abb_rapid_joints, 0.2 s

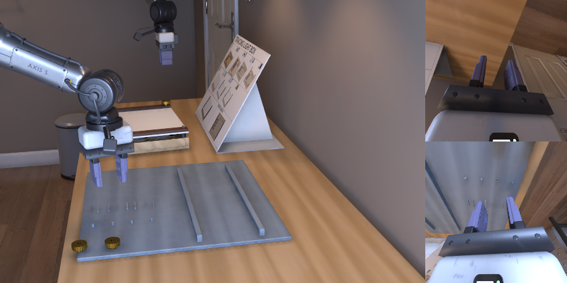R joints -51 42 29 98 55 -66 57, 122 -603 108, 0 0 -100, -96 -28 0, 39. L joints 68 70 -118 117 55 -52 -115, 318 376 160, 0 0 -100, -7 100 0, 36. Torso joints 640. Base. Camera 167 -1682 521, 14 94 -31, 99 -16 -3
T_ROB_R: MoveAbsJ [-50.6,42.0,29.0,98.2,54.6,-66.5,57.3], vmax, fine, tool0;
T_ROB_R: g_MoveTo 38.7;
T_ROB_L: MoveAbsJ [67.8,70.4,-118.3,116.7,54.9,-51.8,-115.0], vmax, fine, tool0;
T_ROB_L: g_MoveTo 36.1;
Set_torso [640.2];
Set_base [0.0,0.0,0.0];

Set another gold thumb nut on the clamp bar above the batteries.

T_ROB_R: MoveAbsJ [-48.2,45.3,30.3,88.5,59.7,-65.3,49.6], vmax, fine, tool0;
T_ROB_L: MoveAbsJ [67.8,70.4,-118.4,116.7,54.9,-51.9,-114.9], vmax, fine, tool0;
